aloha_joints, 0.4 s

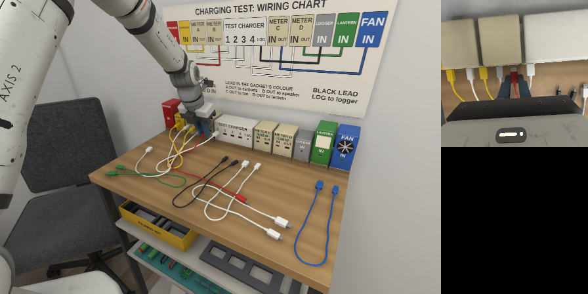R joints 31 38 95 -7 30 17, 602 -337 48, 23 -20 -95, -67 -74 0, 16. Torso joints 426. Base. Camera -108 -260 398, 85 -16 -50, -21 -98 -5
[0.536, 0.665, 1.661, -0.114, 0.516, 0.291, 0.14, 0.426, 0.000, 0.000, 0.000]

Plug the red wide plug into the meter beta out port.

[0.539, 0.666, 1.651, -0.112, 0.524, 0.287, 0.00, 0.426, 0.000, 0.000, 0.000]
